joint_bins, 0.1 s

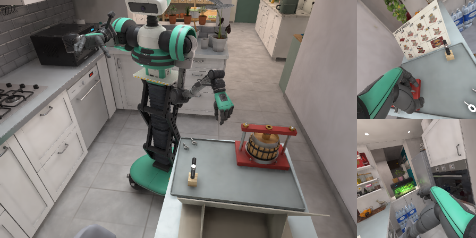R joints 84 39 -65 131 -157 82 -52, 468 16 516, 59 68 -44, 81 -49 32, 96, tips 15 -12 123, 21 106 124, 4 106 125, -13 107 122, -28 104 102. L joints 12 -5 61 137 -3 -102 -19, 247 518 197, 1 0 -100, -69 -72 -1, 17, tips 15 -23 124, 16 -67 125, 6 -44 73, -10 -41 65, -21 -39 59. Torso joints 454. Base. Camera 1086 733 826, -71 -37 -59, -46 89 0

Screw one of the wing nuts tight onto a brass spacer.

128 128 128 128 128 128 128 255 128 128 128 128 128 128 128 128 128 128 128 128 128 128 128 113 127 125 130 145 133 127 48 128 132 129 128 123 129 128 128 129 128 128 129 128 128 129 128 128 128 128
